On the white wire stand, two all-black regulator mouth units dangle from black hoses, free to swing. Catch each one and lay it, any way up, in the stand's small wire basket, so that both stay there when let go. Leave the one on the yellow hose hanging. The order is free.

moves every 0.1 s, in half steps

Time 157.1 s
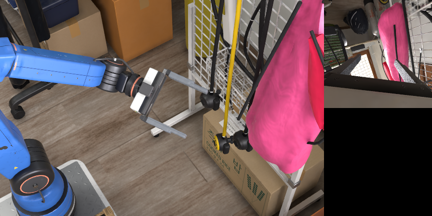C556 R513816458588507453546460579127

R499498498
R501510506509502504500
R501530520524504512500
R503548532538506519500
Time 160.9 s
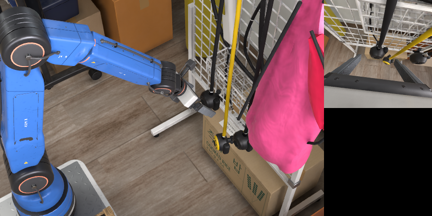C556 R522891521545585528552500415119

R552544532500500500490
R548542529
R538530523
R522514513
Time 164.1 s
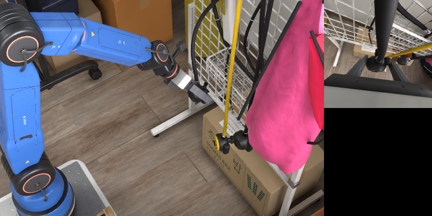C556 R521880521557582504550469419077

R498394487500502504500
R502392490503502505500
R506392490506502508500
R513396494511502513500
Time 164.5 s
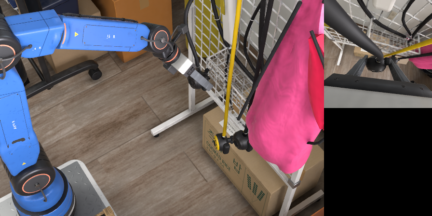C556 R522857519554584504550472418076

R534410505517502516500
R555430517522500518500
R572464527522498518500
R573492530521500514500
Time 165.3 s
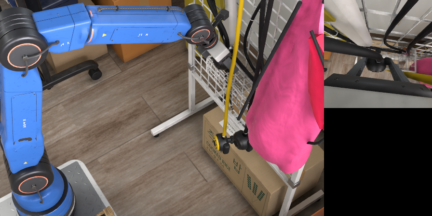C556 R542845527538589523552500415076

hold
hold
hold
hold
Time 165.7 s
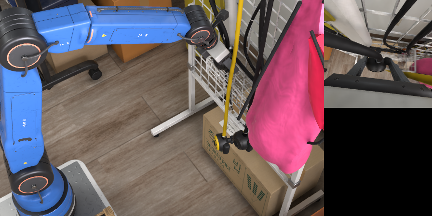C556 R542845527539589524552500415076

R499494498
hold
R499496498503500501500
hold
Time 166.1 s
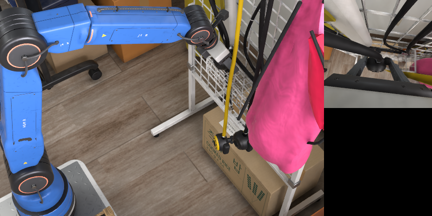C556 R542845527539589524552500415076

hold
hold
hold
hold
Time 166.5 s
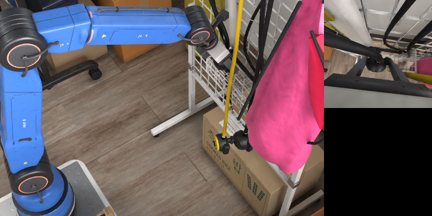C556 R542845527539589524552500415076

hold
hold
hold
hold
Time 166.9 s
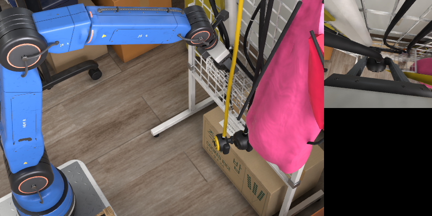C556 R542845527539589524552500415076

R513506507505498493500
R524518517510496488500
R518534513508498489500
R505542506
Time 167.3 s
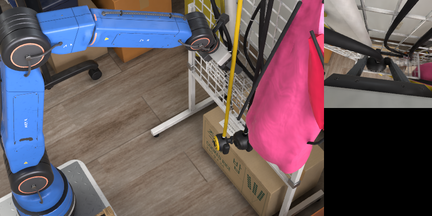C556 R545850529544585528554501416076

R499546503
R498546501501500502500
R495540498498500505500
R496534497496500509500
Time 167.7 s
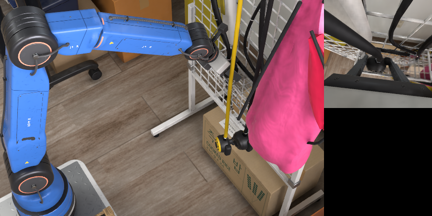C556 R545861530543586528554501416076

R496522497496500509500
R499510498496500506511
R498502496
hold
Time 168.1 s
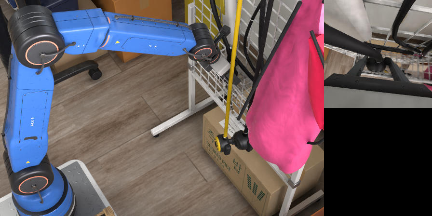C556 R544865530539588525554501416076

hold
R499496498
hold
hold
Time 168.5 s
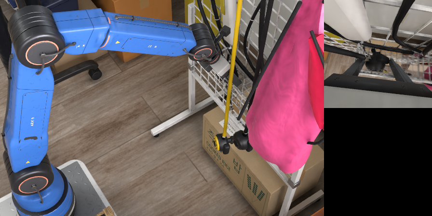C556 R544865530539588526554501416087

hold
hold
hold
hold
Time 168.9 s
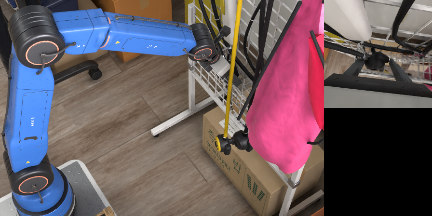C556 R544865530539588526554501416088

hold
R492474493
R483452488
R477432485
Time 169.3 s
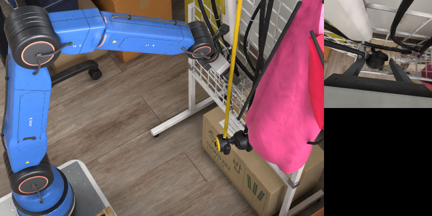C556 R543860529539588526554501416087

R472424480
R468420476
R464428469502498499507
R453454450503498496500
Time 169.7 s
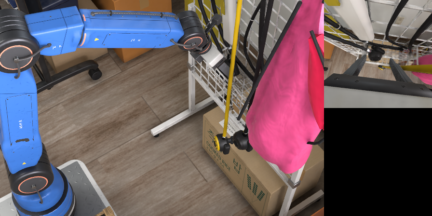C556 R536845524539588526554501416087

R441480431504500494514
R443506421504500494500
R457528419504500496505
R488552428505498497500
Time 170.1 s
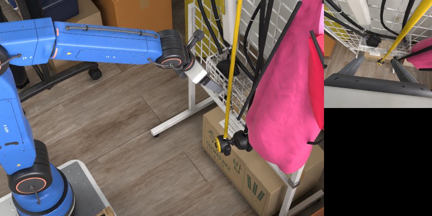C556 R525846508543585529555501416106

R513570437505498497505
R530580444504500500500
R534582447504500500505
R537582448
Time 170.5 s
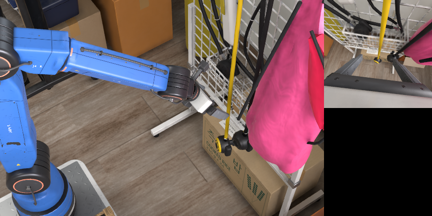C556 R530863496543584534556505417116

R536582446501502497505
R536580446498502496500
R534580447497502495504
R533576450496502496500
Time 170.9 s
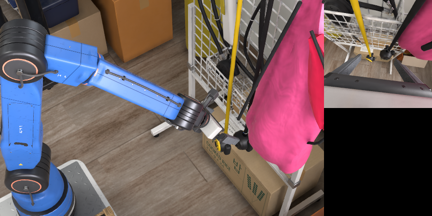C556 R538881485545583534555503417125

R529566456
R521550467496502497500
R514532475496502497500
R506514486497502499500
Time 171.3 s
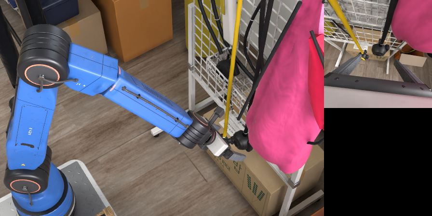C556 R543893478547583531555500416125

hold
hold
hold
R516506510
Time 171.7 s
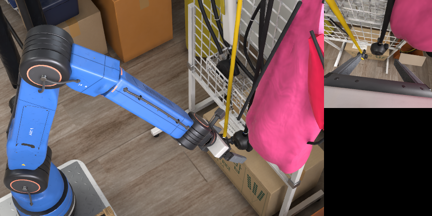C556 R543894477547583530554500416125

R533518521500500500494
R548528529
R555532533500500500491
R549528531
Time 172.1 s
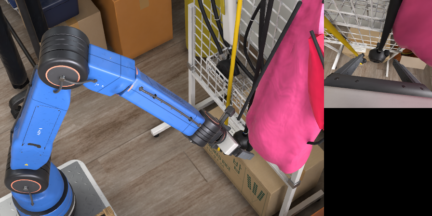C556 R553900483546583530554500416116

R538520523
R525508514
R512504505501502497460
R504498500501502497460
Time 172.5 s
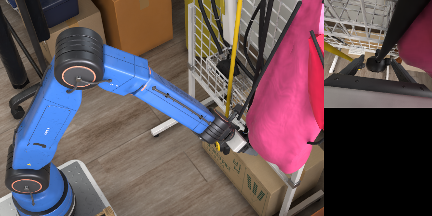C556 R558904487547583530554500416087

R502496499502500499460
R500496500500500500490
R500496500500500500490
R500496500500500500490
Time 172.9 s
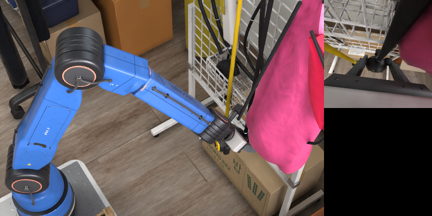C556 R559904487547583530554500416077

hold
hold
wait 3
R489494496498502505500
R478490491495504512500
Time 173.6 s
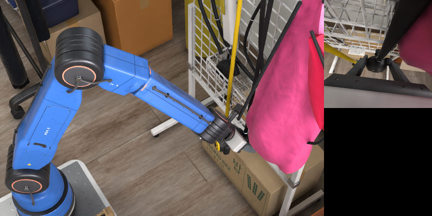C556 R558904487546584529553500415077

R475488490490506512500
R477488489489506510500
R476490488489508510500
R476488488488510508500
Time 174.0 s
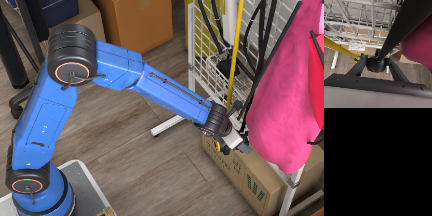C556 R553902485541589521549498413077

R476488488487510504500
R478488487486508503500
R479488488485508501500
R480486488484510499500
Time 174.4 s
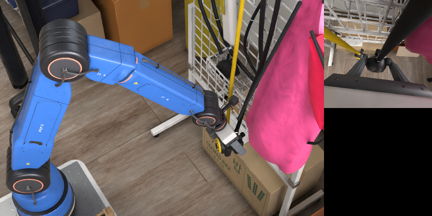C556 R548900482540591508543489410077

R479484486486510498500
R478482487487510496500
R479480488486510494500
R479474490487512491500
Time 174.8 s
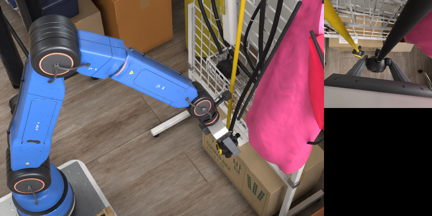C556 R544897480543590496536478409077

R476468488487512491500
R472454489486514489500
R470434493485518492500
R467414496486522498500
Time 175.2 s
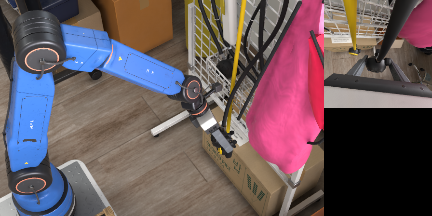C556 R538888478548586481524466409077

R466400499489524505500
R469392505493524508500
R479388511501516506500
R490390516512506505500
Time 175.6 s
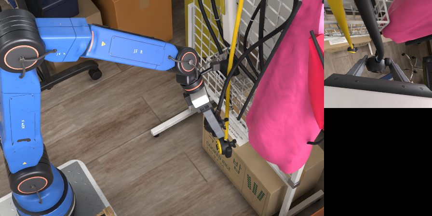C556 R532866479541586470511462408077

R504396521519496502500
R513404521519488497500
R513424518516488496500
R508446512512492496500
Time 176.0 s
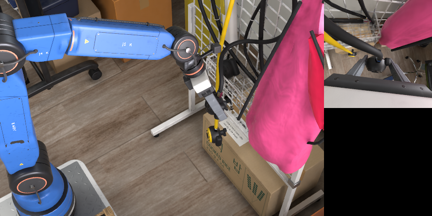C556 R533847483543589483517473405077

R505472506507496496500
hold
hold
R499496498501500502500
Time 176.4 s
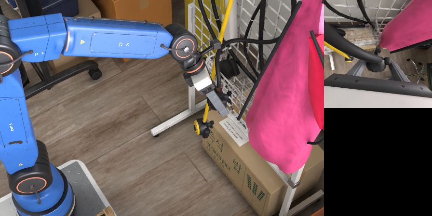C556 R534844484545588486518476405077

hold
hold
hold
hold
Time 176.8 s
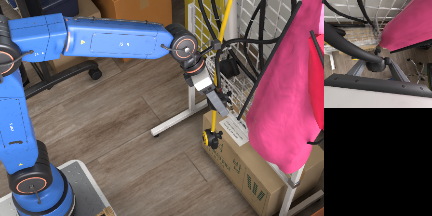C556 R534845484544589486518476405077

hold
hold
hold
hold
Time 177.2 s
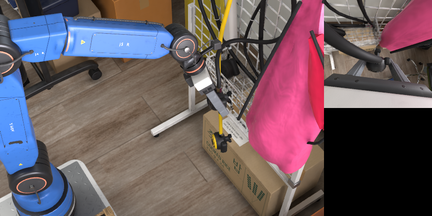C556 R534845484544589486518476405077

hold
hold
hold
hold
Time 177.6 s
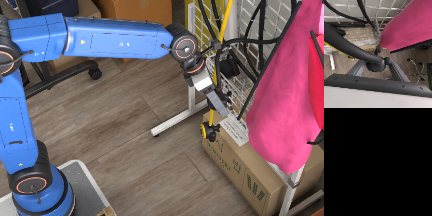C556 R534845484544589486518476405077

hold
hold
hold
hold
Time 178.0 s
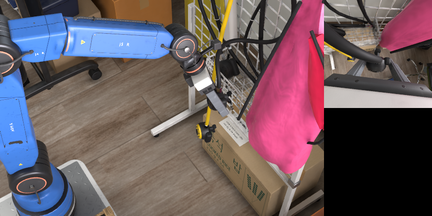C556 R534845484544589486518476405077

hold
hold
hold
hold
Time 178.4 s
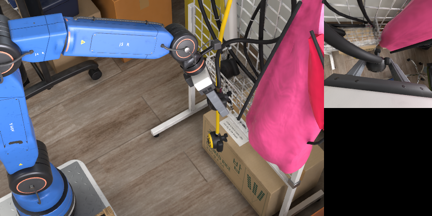C556 R534845484544589486518476405077

hold
hold
hold
hold
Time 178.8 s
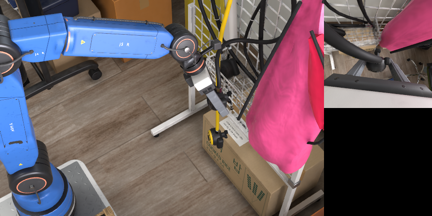C556 R534845484544589486518476405077

hold
hold
hold
hold
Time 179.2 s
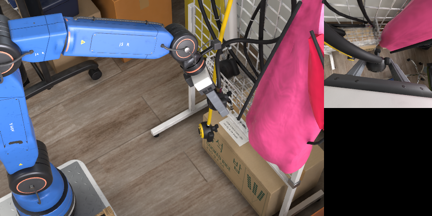C556 R534845484544589486518476405077

hold
hold
hold
hold
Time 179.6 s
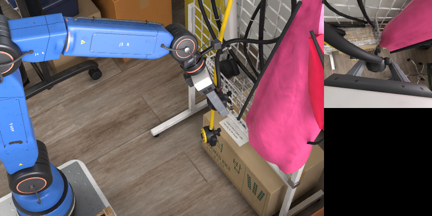C556 R534845484544589486518476405077

hold
hold
hold
hold
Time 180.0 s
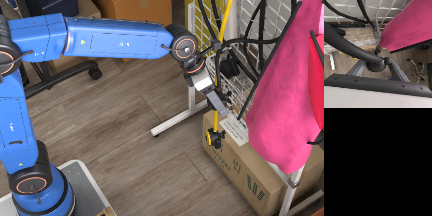C556 R534845484544589486518476405077

hold
hold
hold
hold
